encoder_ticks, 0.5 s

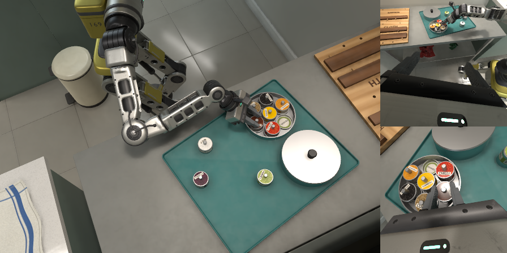R joints 13 63 -15 115 -147 66 48, 503 -396 59, 70 -17 -69, -24 -97 0, 30. L joints 67 54 -19 113 -63 90 -23, 377 163 347, 18 -80 -58, -98 -12 -13, 110. Torso joints 361. Camera 374 -933 1142, -9 43 -90, 100 2 -9
2191,2763,1876,3357,371,2804,2589,30,2805,2664,1827,3339,1328,3068,1783,110,361

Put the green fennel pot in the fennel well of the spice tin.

2212,2774,1885,3367,399,2828,2581,32,2805,2665,1827,3339,1328,3068,1783,110,361
